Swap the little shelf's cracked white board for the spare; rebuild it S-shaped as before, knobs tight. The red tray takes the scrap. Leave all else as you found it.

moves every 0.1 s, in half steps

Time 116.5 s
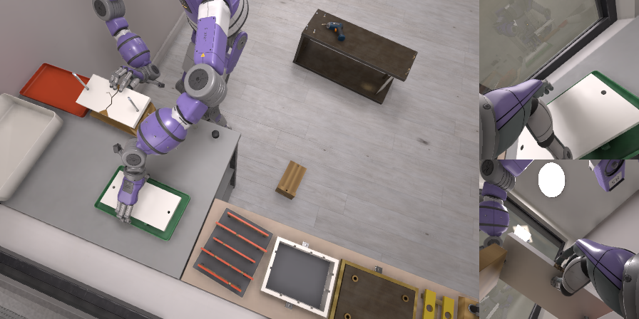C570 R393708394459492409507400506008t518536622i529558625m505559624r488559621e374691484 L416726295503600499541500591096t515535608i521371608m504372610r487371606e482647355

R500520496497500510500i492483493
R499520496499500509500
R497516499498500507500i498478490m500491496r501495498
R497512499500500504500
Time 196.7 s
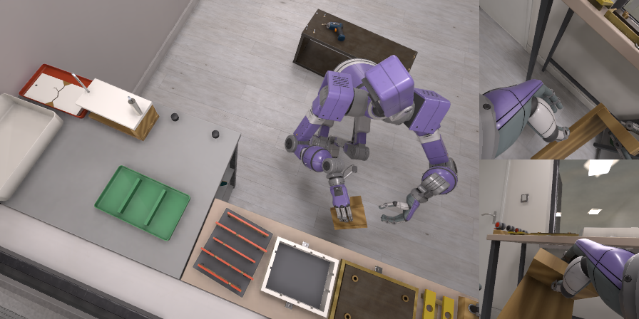C570 R623767283540558429467437429018t514530624i521562625m504563625r487563621e586806384 L663771287415553502470450581040t515481624i521426625m504426625r488425622e748777340

R501470502e517480500 L500472500e494480502
R500466500e512474497 L500466500e494476500
R500456500e514466497 L501458502e492468501
R499450503e512460497 L501452502e492462501
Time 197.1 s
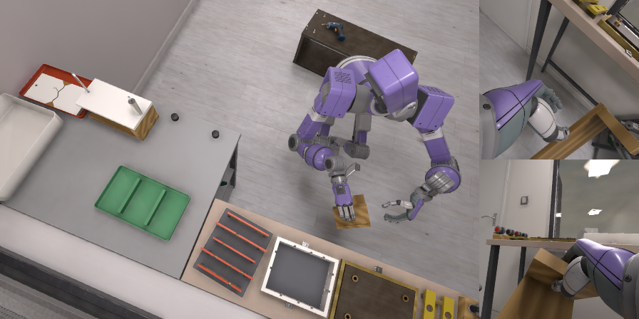C570 R624761284540559429467438429018t514530624i521562625m504563625r487563621e589801384 L663764287415553502471450582040t515481624i521426625m504426625r488425622e747772340

R499442503e511454496 L500444500e492454501
R501440502e511452496 L500442500e492452501
R500444500e510450498 L501446502e493452505
R500446500t508547471i499473487e510450503 L501448502e494452507
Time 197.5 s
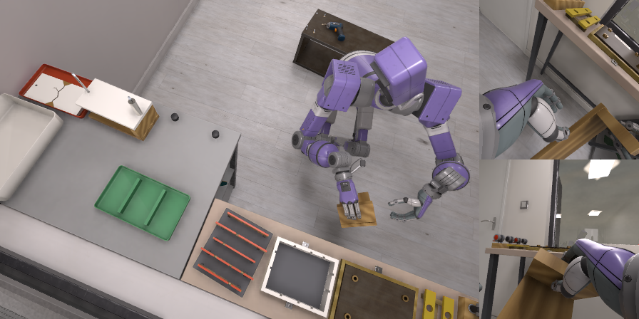C570 R624749284540558429467437429018t514530624i521562625m504563625r487563621e591791383 L663753288415553502471450582040t515481624i521426625m504426625r488425622e745762340

R498452501e507450508 L500452500e495454510
R501448502e507448508 L500450500498500501500e495452510
R501450502500500500500e506448509 L500454500e496452512
R500448500e507448508 L500452500e495450510
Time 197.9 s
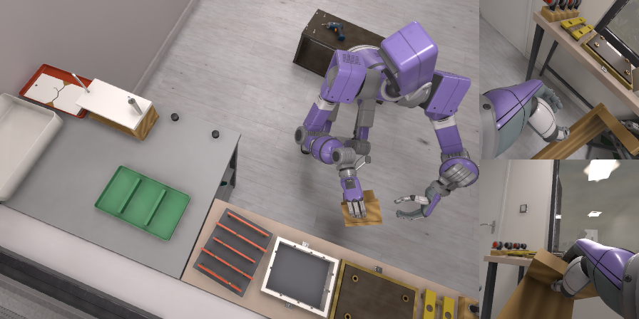C570 R624739284540558429467437430018t514530624i521562625m504563625r488563621e592781384 L663743288415553502471451582040t515481624i521426625m504426625r488425622e744752342

R500456500e506450510 L500456500e495454510
R500454500e506450510 L500454500e495452510
R501456502e504450511 L501456502e496452512
R499452503e506448509 L500454500e495452510
